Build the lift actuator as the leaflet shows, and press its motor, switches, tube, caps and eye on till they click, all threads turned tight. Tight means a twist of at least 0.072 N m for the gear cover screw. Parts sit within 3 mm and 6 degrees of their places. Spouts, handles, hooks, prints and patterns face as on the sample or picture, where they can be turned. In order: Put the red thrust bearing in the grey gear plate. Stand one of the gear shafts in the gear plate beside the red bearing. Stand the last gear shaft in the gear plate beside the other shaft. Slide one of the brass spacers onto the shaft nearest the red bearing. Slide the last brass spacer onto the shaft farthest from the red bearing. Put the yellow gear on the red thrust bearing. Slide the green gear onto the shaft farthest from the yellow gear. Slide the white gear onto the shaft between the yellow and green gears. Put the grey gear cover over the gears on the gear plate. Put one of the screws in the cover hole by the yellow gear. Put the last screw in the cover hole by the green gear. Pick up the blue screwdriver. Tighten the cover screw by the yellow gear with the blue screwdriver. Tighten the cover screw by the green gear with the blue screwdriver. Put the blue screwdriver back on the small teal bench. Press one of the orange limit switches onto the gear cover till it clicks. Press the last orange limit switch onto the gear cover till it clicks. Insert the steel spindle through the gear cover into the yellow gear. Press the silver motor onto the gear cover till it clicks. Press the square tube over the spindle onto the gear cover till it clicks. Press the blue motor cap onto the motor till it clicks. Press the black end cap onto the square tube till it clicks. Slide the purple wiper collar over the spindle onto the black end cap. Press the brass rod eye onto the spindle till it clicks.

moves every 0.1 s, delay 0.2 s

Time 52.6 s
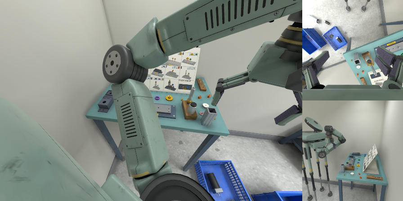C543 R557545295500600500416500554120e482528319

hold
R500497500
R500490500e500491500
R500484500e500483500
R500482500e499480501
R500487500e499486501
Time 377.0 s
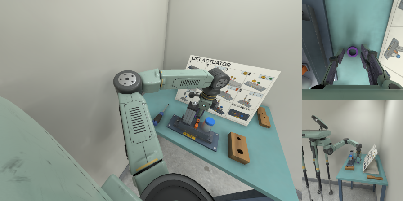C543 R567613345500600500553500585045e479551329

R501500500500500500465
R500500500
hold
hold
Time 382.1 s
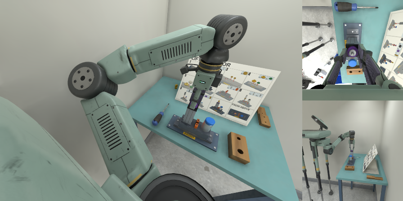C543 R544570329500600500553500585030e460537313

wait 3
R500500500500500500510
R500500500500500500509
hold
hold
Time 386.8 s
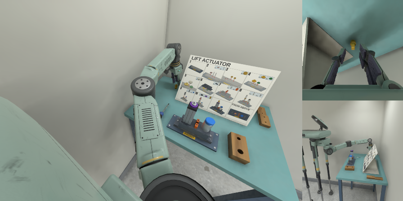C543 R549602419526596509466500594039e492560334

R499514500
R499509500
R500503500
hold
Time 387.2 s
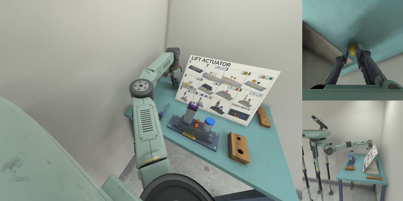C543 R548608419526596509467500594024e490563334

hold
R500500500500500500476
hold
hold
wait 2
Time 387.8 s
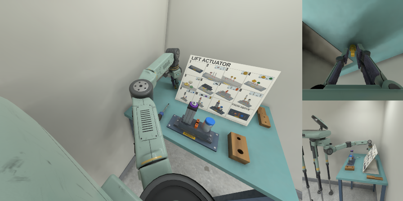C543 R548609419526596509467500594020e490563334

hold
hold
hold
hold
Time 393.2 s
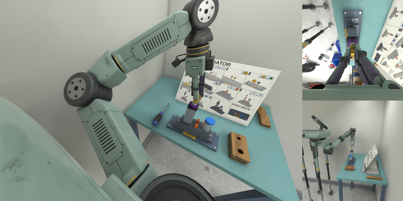C543 R544559329523596485553500585010e454543312

hold
R498501500
hold
R500500499
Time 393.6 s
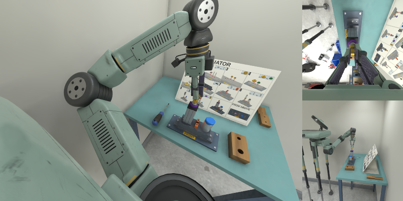C543 R543560330523596485553500585010e454543312

R501500499
R501500499
hold
R501500500
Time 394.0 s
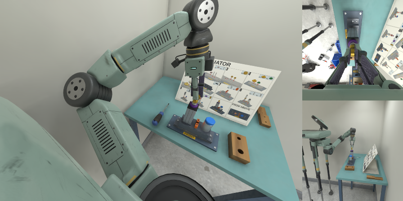C543 R543560329523596485553500585010e454543312

R501500501
hold
hold
R499500500
hold
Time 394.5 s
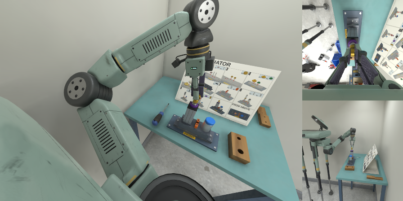C543 R544560329523596485553500585010e454543312

hold
hold
R500501500
R500502500
R500503499
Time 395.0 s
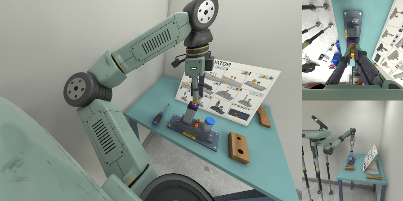C543 R543560329523596485553500585010e454543312

R500503499
R500502500
hold
hold
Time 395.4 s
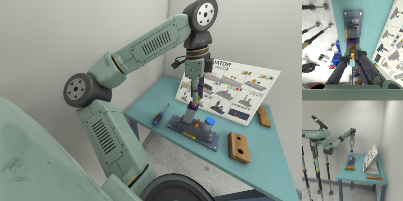C543 R543561329523596485553500585010e454544312

hold
R500501499
R501502499
R500502500
R500502500
hold
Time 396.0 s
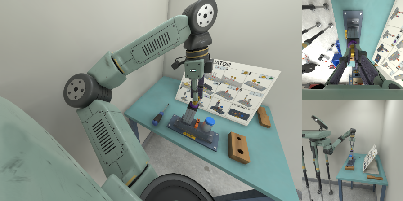C543 R543562329523596485553500585010e454544312

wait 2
R501503500
R501504500
R501506500
R501507500
R501509500
hold
R501509499
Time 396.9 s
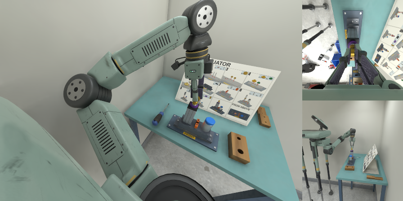C543 R544562329523596485553500585010e454545312

hold
hold
R501505500
R501501500
R500500499
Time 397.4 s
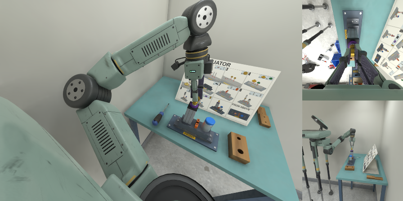C543 R544562329524596486553500585010e453545312

R500500499
hold
hold
R500500499500500500510
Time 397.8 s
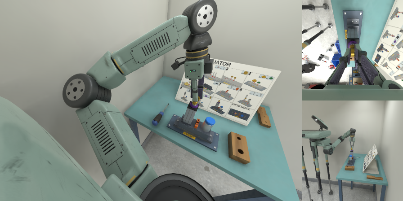C543 R543562329523596486553500585010e453544311

R500500499500500500507
R500500500
hold
hold
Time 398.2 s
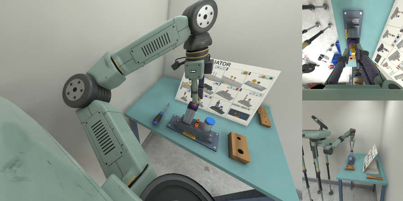C543 R543562329523596486553500585017e453544311

hold
R500489500500500500540
R501478499500500500540
R502472491500500500540
R504472481500500500538
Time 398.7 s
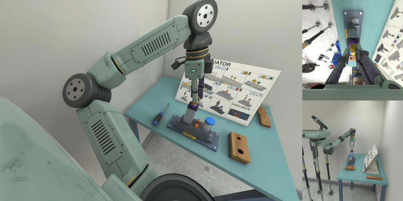C543 R543560329523596485553500585017e454543311

R506478473e504487495
R507485470
R506492474
R504494480
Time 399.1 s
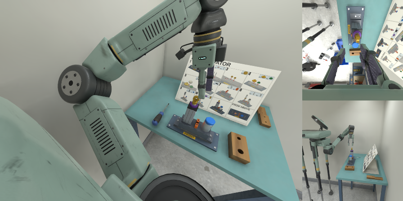C543 R545549322523596486553500585047e456537309

R502497489
R501499496
hold
hold
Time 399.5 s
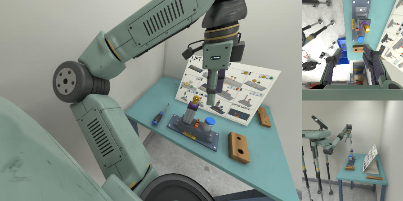C543 R547546313523596486553500585060e456534307

hold
hold
hold
hold
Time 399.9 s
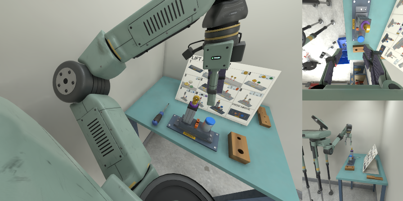C543 R547546313523596485553500585060e456534308

hold
hold
hold
hold
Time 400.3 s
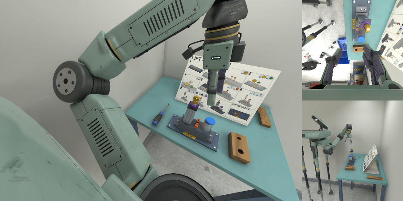C543 R547546313523596485553500585060e456534308

hold
hold
hold
hold
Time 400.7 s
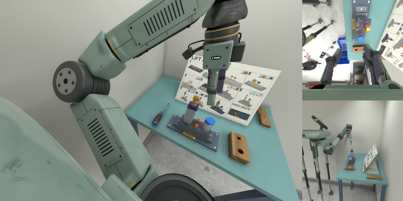C543 R547546313523596485553500585060e456534308

done
